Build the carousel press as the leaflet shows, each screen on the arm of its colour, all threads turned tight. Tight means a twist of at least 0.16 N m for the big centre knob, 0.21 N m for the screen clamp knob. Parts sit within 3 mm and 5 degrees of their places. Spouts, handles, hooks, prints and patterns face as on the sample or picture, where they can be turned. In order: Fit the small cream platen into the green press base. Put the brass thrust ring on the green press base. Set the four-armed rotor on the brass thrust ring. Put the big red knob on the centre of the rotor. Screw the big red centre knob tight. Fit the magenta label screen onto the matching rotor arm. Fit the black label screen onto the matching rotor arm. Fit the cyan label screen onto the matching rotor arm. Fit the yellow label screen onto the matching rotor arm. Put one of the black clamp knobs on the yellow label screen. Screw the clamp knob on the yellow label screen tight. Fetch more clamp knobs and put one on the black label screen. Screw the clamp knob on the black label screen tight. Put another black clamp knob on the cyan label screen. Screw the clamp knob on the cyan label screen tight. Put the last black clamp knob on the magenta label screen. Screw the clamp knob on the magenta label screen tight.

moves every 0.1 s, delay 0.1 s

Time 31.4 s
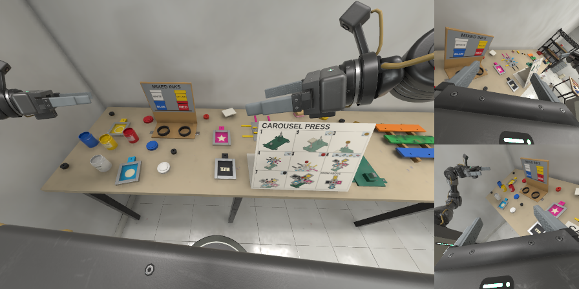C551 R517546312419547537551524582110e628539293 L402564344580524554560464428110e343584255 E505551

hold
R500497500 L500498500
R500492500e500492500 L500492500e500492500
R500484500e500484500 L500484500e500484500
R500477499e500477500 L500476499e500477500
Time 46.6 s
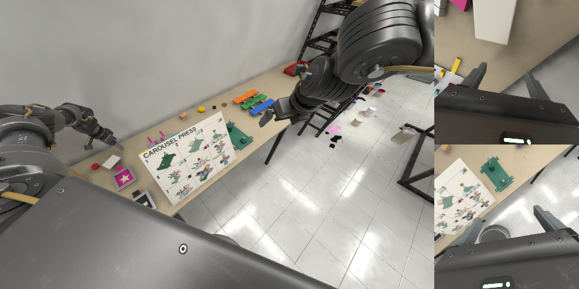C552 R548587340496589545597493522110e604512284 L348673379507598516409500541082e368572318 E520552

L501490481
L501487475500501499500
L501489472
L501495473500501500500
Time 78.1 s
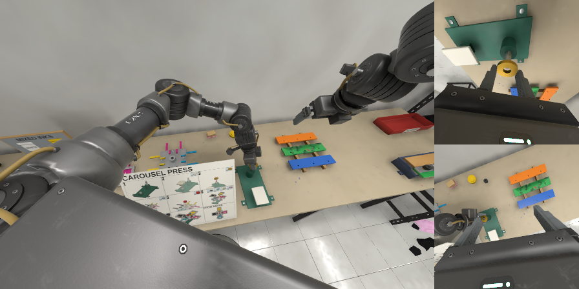C552 R577586339506589545600492502110e619511271 L542657338534594495518499598040e461570346 E520552

L500507499
L499505500
L499503500
L500501500
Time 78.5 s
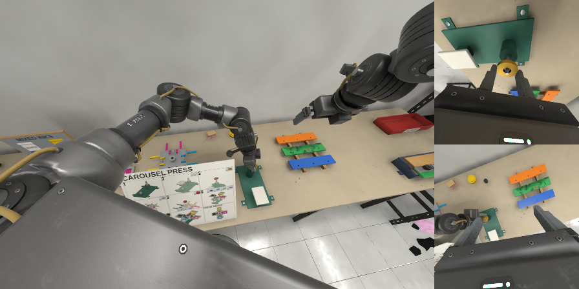C552 R577586339506589545600492502110e619511271 L542661338534594495518499598040e461573346 E520552

hold
hold
hold
L500503500
L500507500
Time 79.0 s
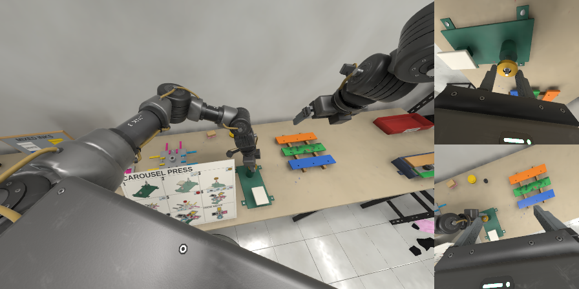C552 R577586339506589545600492502110e619511271 L542661338534594495518499598040e461573346 E520552

L500513500
L500515500
L500515499
L500513499
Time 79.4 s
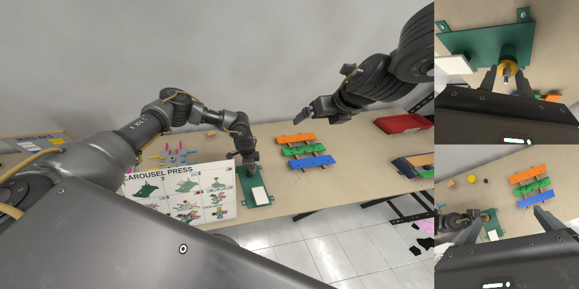C552 R577586339506589545600492502110e619511271 L542666338534594494518499598040e462576345 E520552

L500509500e503501499
L500505500e502501499
Le501500500
hold
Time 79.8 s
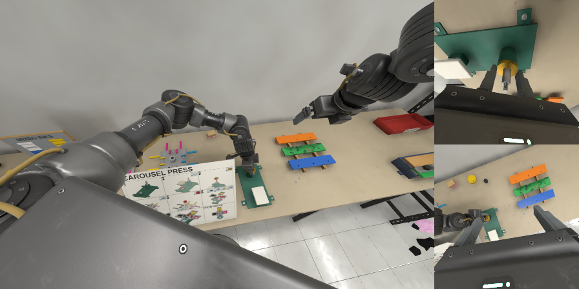C552 R577586339506589545600492502110e619511271 L542669338534594495518499598040e463578344 E520552

hold
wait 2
L500502500500500500528
hold
hold
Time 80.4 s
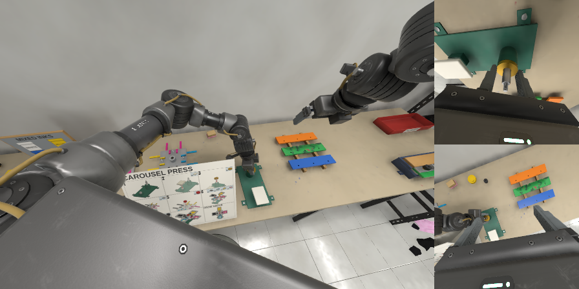C552 R577586339506589545600492502110e619511271 L542669338534594494518499598040e463578344 E520552

hold
hold
hold
L499497499
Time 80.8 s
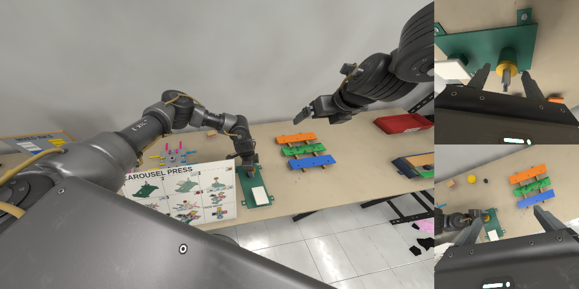C552 R577586339506589545600492502110e619511271 L542670338534594494518499598068e462578344 E520552

L499494499
L500487500
L500479501
L500468501500500500482
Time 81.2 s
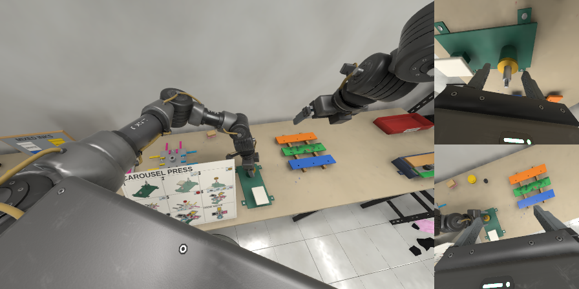C552 R577586339506589545600492502110e619511271 L542665338534594495518499598068e462575345 E520552

L499460501
L496459508502496501500
L489464518504490503500
L481474531507483504500e492474505
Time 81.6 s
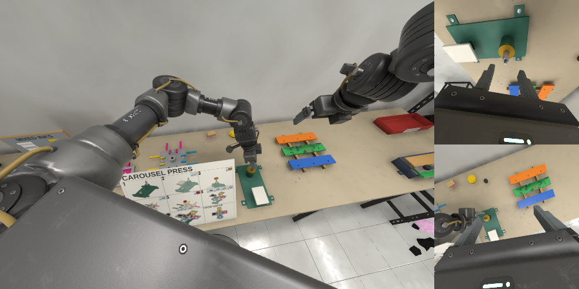C552 R577586339506589545600492502110e619511271 L540649341533594499512496599050e459565348 E520552

L473486542510478504500
L464494546511474503500
L457499542509474502500
L450499534506475501500
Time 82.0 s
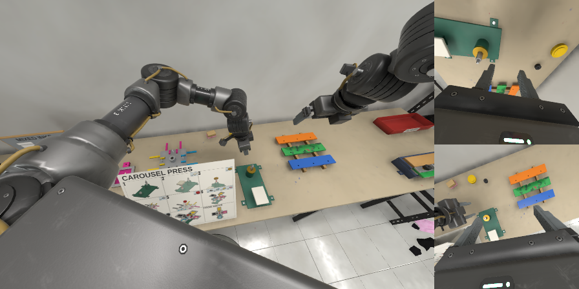C552 R577586339506589545600492502110e619511271 L526645358525594522479483596050e451560349 E520552

L443500525502477500500e460497504
L439500519499478499500e452496503
L436500516498478499500e450499500
L437500514498479498500e448500497
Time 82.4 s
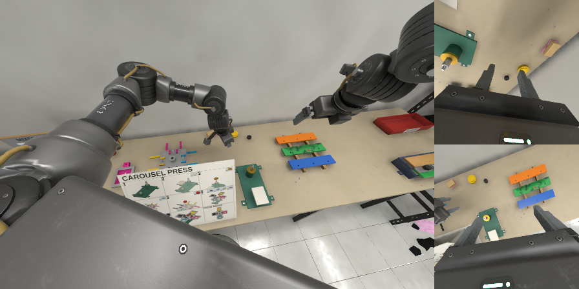C552 R577586339506589545600492502110e619511271 L502645367517594529449483584050e433560351 E520552

L438501513498480498500e450498494
L439501512499480498500
L441503509499480498500
L441509504499480498500
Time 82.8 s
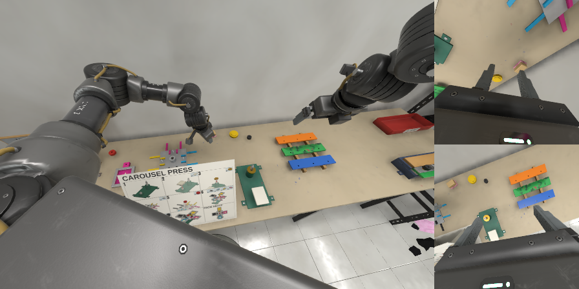C552 R577586339506589545600492502110e619511271 L477646372512594532427486566050e412560347 E520552

L444515497499482497500
L444521490499482496500
L446525484498483495500e452511476
L447528482499483494500
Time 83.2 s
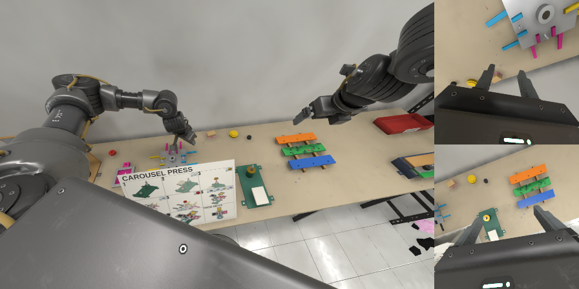C552 R577586339506589545600492502110e619511271 L454654369508594532412492546050e393564339 E520552

L449529482499483494500
L455530483499485495500
L464529487499488497500
L476527491499492498500
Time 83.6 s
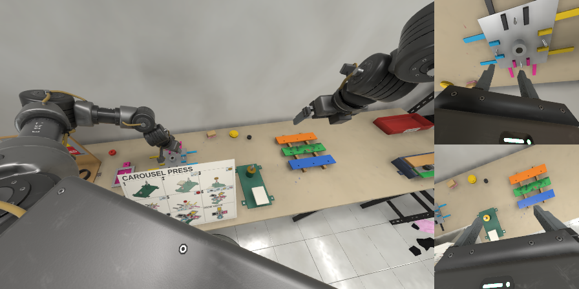C552 R577586339506589545600492502110e619511271 L438664363508594533404499528050e380568330 E520552

L488522495
L496516498500499499500
hold
hold
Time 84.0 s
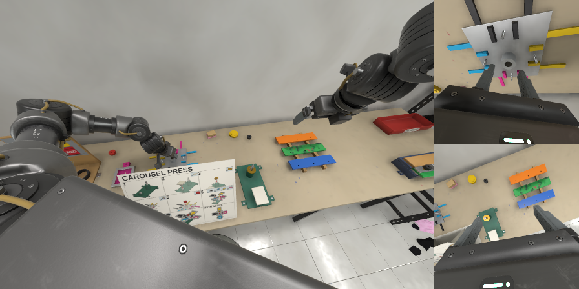C552 R577586339506589545600492502110e619511271 L433673361508594533403500523050e375573325 E520552

L500499499
hold
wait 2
L500501500
L499504499
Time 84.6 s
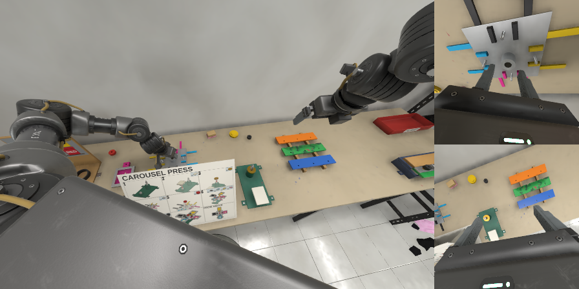C552 R577586339506589545600492502110e619511271 L433672361508594533403500523050e375573325 E520552

L499508498
L499511498
L499514499
L500515500
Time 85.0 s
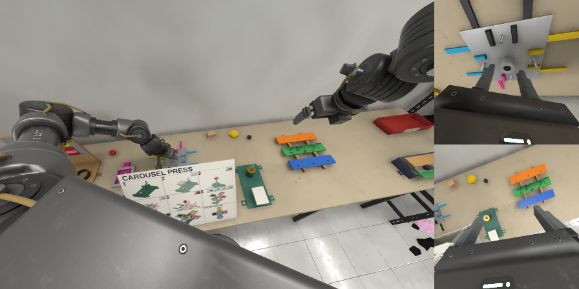C552 R577586339506589545600492502110e619511271 L432675361508594533403500523050e376574325 E520552

L500513500e505504503
L500508500
hold
hold
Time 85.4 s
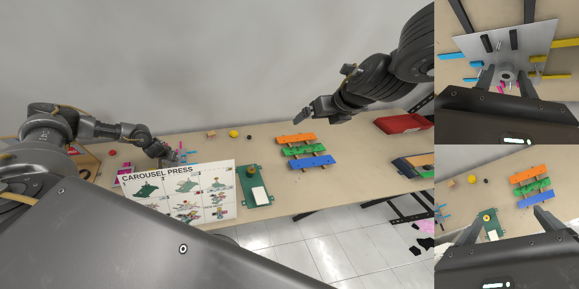C552 R577586339506589545600492502110e619511271 L432681361508594533403500523050e377576326 E520552

hold
L500500500501499501460
L500500500501499501460
L501500500500500500460
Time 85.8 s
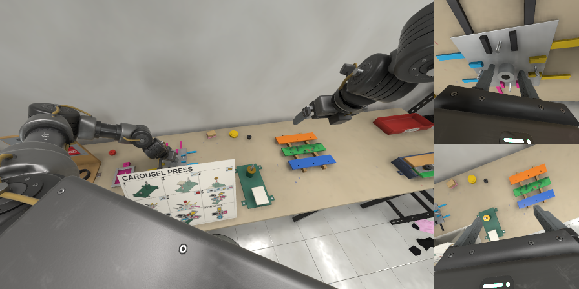C552 R577586339506589545600492502110e619511271 L432681361507594534403500522050e377576326 E520552

L500500500500500500460
L500500500500500500469
hold
L500496500
L500490500
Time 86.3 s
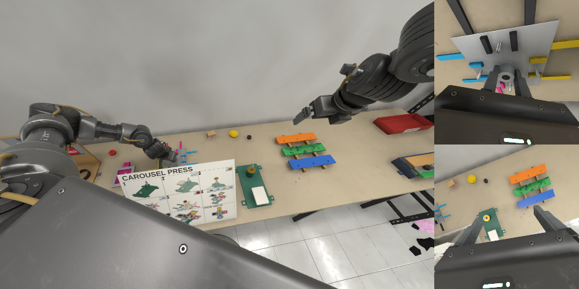C552 R577586339506589545600492502110e619511271 L432681360507594533403500522031e377576326 E520552

L501480501
L501470500
L500469499
L500476499
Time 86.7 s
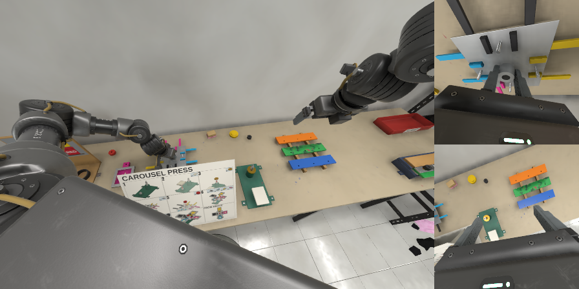C552 R577586339506589544600492502110e619511271 L432671360507594533403500522031e375572325 E520552

L500487500
hold
L501498500
hold
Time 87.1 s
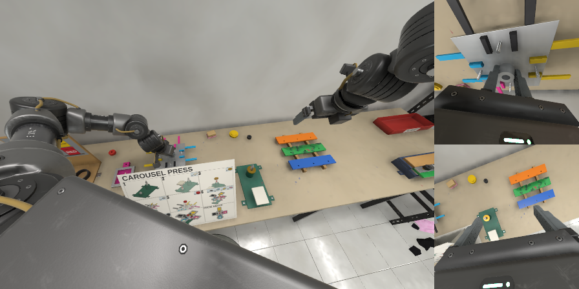C552 R577586339506589544600492502110e619511271 L432668361507594533403500522031e374570325 E520552

hold
hold
hold
L505493502500502500500
